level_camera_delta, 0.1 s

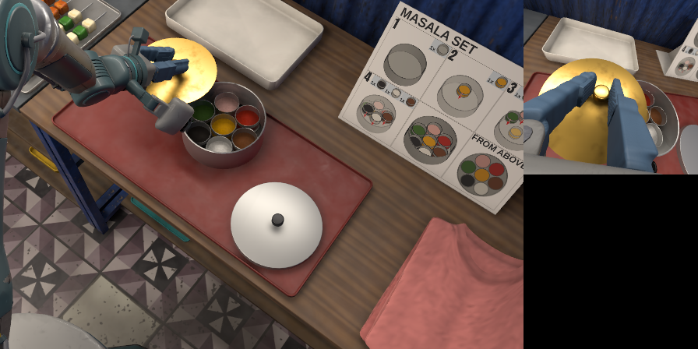R -108 890 711, 57 55 60, 73 0 -69, 24. Base. Camera 1050, 6 89 46, 100 -7 0

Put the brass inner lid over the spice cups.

R543506470500501500496 B500500500
